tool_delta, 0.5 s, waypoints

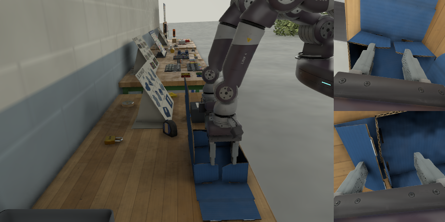R 155 431 939, -1 99 -15, 0 -15 -99, 94. L 157 422 707, 0 100 0, -100 0 0, 55. Base. Camera 505, -1 34 94, 100 4 0

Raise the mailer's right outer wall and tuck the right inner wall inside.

R499498527503500500500 L501501508501500500501 B500500500
